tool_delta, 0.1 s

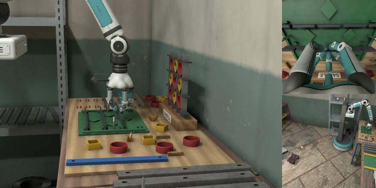R -80 353 1330, -1 100 -1, 70 2 71, 5, tips 0 -14 145, 12 -5 146, 6 11 145, -3 4 141, -12 -3 145. Base. Camera 414, 0 21 98, 100 -1 0

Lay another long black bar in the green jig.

R500501505501500499495t499514491i483514486m496482489r506491492l519495489 B500500500
